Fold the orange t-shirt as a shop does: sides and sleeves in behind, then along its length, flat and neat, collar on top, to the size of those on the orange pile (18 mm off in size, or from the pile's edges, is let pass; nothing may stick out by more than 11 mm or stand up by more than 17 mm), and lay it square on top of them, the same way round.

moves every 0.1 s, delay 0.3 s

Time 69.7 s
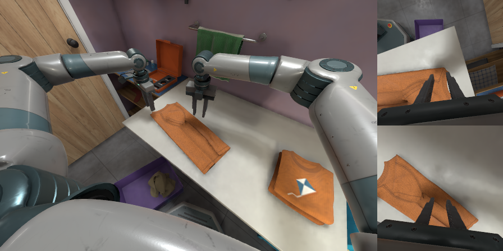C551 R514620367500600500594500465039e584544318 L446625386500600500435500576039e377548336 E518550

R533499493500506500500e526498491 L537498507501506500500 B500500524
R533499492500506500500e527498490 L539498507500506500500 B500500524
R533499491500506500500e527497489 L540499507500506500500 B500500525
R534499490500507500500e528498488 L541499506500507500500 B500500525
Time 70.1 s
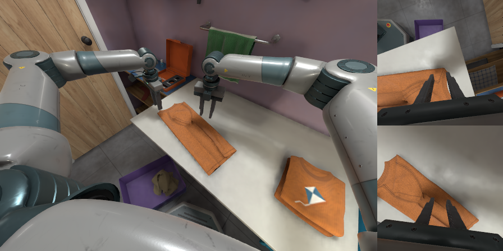C551 R523620366500600500591500459039e592544316 L456625389500600500440500580039e386547342 E518550

R535499490500507500500 L541499505501507500500 B500500526
R535499489499507500500 L542498504501507500500 B500500526
R535499488499507500500 L542499503500507500500 B500500526
R535499487500506500500 L542499502500507500500 B500500526
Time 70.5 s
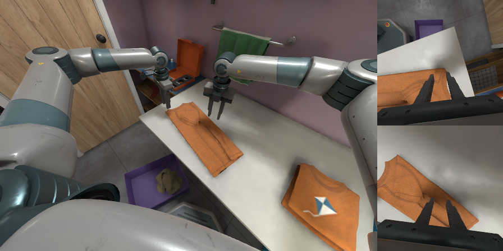C551 R534620364500600500588500453039e601542312 L468625391500600500446500584039e396547348 E518550

R535499487500507500500 L542499502500507500500 B500500526
R534499486500507500500 L542499501500507499500 B500500526
R533499486500507500500 L542498500501507499500 B500500526
R533499485500506500500 L541498500501506500500e538499510 B500500526
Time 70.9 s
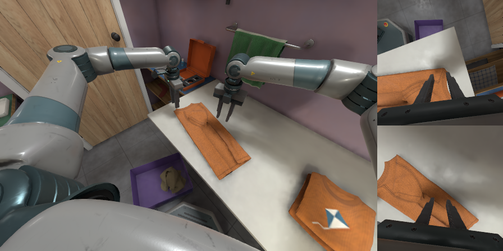C551 R544620360500600500585500447039e610542307 L481625393499600500452500588039e407547353 E518550

R532499485500506500500 L541498499501506500500e538500509 B500500525
R531499485500506500500 L540499498500506500500e538500508 B500500524
R530499485500506500500 L539499497500506500500e538501507 B500500523
R528499485500506500500 L537499497500506500500 B500500522
